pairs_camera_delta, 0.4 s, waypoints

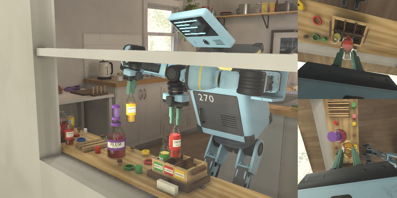R -94 -39 1617, -17 94 29, 60 -13 79, 25. L 113 96 1331, -1 98 18, 68 13 -72, 25. Base. Camera 599, 0 -98 -18

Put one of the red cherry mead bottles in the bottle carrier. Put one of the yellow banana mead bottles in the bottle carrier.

R: position x=+8 y=+56 z=-63 rotation rx=-0.6 ry=+0.4 rz=-0.3 grip=-13 | L: position x=+1 y=-2 z=+0 rotation rx=+0.0 ry=+0.0 rz=+0.1 grip=-13 | base forward=+0 left=+0 turn_left=+0.0
